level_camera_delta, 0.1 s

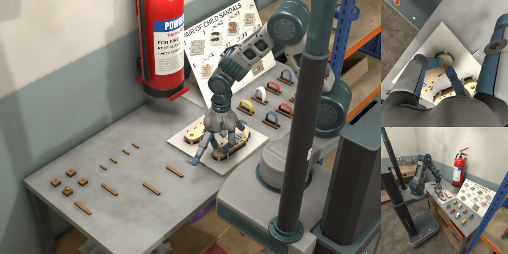R 97 1204 1370, 0 100 0, -74 0 68, 10, tips 0 -14 158, 119 0 143, 0 15 158, -116 0 145. Base. Camera 1263, 0 63 77, 100 0 0

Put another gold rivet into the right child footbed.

R500502500500500500490t500503499i500500500m500496498r500500500 B500500500
